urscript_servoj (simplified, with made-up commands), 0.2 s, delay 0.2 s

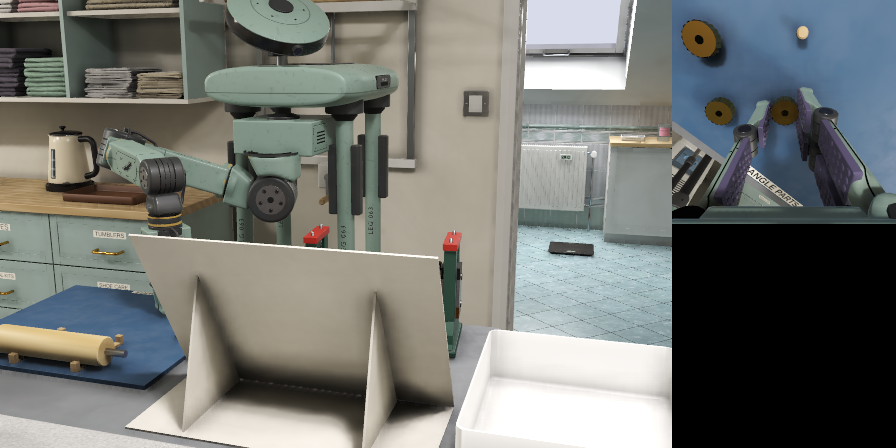R joints 72 107 -82 123 -71 87 2, 612 -48 894, -1 1 -100, 77 -64 -1, 25. Torso joints 617. Base. Camera 1814 730 1358, -92 -33 -22, -34 94 -1
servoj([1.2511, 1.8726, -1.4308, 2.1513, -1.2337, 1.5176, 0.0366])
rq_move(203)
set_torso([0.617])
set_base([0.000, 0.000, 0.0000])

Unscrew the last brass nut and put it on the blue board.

servoj([1.2513, 1.8689, -1.4387, 2.1565, -1.2451, 1.5105, 0.0346])
rq_move(208)
set_base([0.000, 0.000, 0.0001])
